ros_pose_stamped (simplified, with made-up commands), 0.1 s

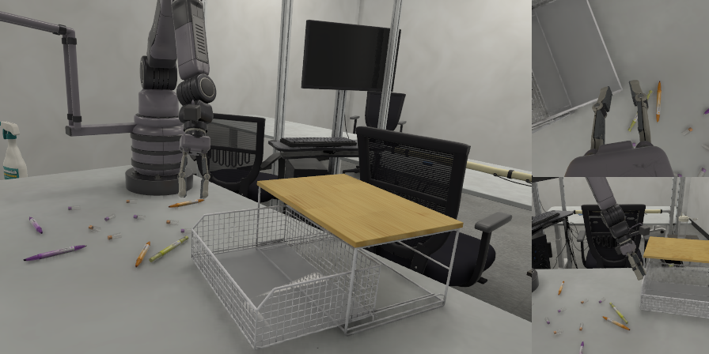R 497 -181 901, 43 -29 -86, -38 -92 12, 27. Camera 1119 -559 1128, -72 64 -26, 65 75 6
pose: {position: {x: 0.4968, y: -0.1812, z: 0.9015}, orientation: {x: 0.948, y: -0.171, z: 0.247, w: 0.107}}
gripper: {position: 0.0270}

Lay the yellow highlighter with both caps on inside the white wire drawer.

pose: {position: {x: 0.4739, y: -0.1765, z: 0.8915}, orientation: {x: 0.926, y: -0.251, z: 0.247, w: 0.139}}
